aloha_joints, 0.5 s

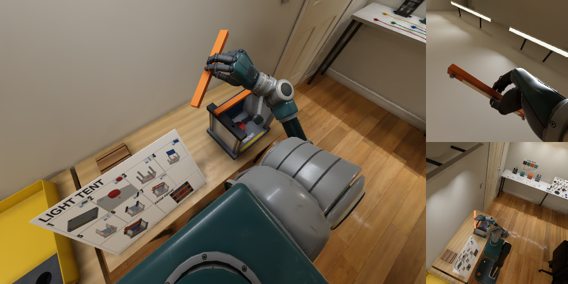R joints -23 32 39 126 141 -43 -99, 415 -275 384, 89 42 -18, -2 42 91, 13, tips 15 31 124, 24 59 125, 6 59 125, -10 42 56, -22 41 51. Torso joints 739. Base. Head -37 62. Camera 102 -44 661, 37 -28 -89, -60 -80 0
[-0.404, 0.563, 0.682, 2.205, 2.464, -0.743, -1.729, 0.14, 0.015, 0.031, 0.124, 0.024, 0.059, 0.125, 0.006, 0.059, 0.125, -0.010, 0.042, 0.056, -0.022, 0.041, 0.051, 0.739, 0.000, 0.000, 0.000, -0.650, 1.090]

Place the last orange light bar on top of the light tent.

[-0.489, 0.096, 0.892, 2.126, 2.560, -0.946, -1.855, 0.00, 0.017, 0.047, 0.119, 0.023, 0.051, 0.123, 0.006, 0.051, 0.122, -0.010, 0.042, 0.056, -0.021, 0.041, 0.052, 0.739, 0.000, 0.000, 0.000, -0.649, 1.090]
